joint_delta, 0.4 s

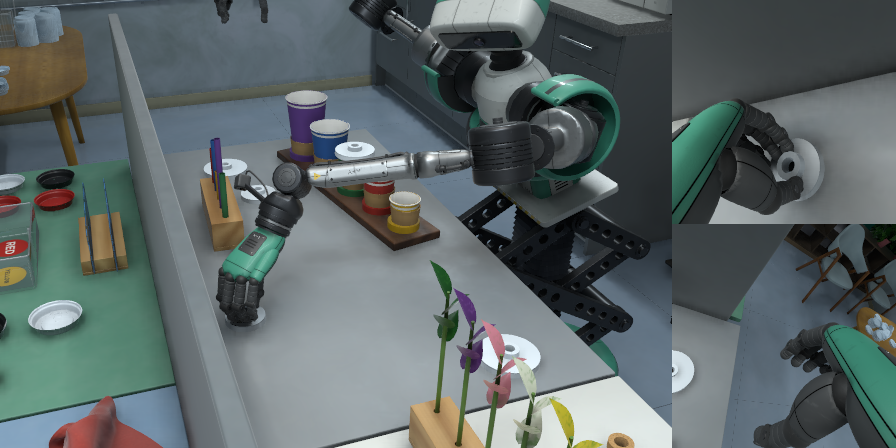R joints 146 61 -86 81 -102 100 -144, 579 -397 1112, 0 0 -100, 94 -35 0, 76, tips 15 1 125, 21 92 126, 4 92 125, -12 92 122, -27 93 108. L joints 125 37 -117 67 73 -61 68, 751 301 805, 0 0 -100, -87 -50 -1, 26, tips 15 -27 124, 21 -68 125, 4 -68 125, -12 -62 122, -27 -65 110. Torso joints 102. Base. Camera 922 1284 1495, -28 -83 -48, -95 32 0

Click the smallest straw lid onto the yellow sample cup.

R501501500501500501500501t500500500i500500500m500500500r500499500l500501500 L520508508520500475504484t501493499i500505499m500503499r500500500l500501500 B500500500
